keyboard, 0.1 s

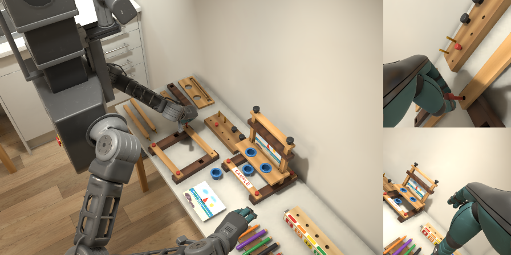R 95 994 511, 26 91 32, 57 -41 71, 96, tips 15 -12 123, 21 106 124, 4 106 125, -13 107 122. L -66 1279 1218, -23 90 36, -85 -1 -53, 6, tips 16 -31 124, 16 -59 125, 7 -45 63, -10 -43 55. Base. Camera 1366, -2 73 68, 100 3 0

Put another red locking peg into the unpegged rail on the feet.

L> x6
